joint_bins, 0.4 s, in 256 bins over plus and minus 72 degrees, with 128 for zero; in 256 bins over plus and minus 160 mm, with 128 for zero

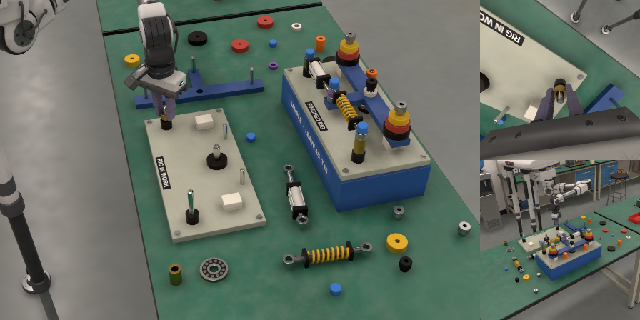R joints -28 99 91 134 84 84 45, 512 -218 861, 0 0 -100, -50 87 0, 23. Torso joints 586. Base. Camera 58 -1385 1837, 36 64 -67, 87 -50 -1

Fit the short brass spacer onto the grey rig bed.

128 128 129 128 129 127 128 83 128 128 128 128
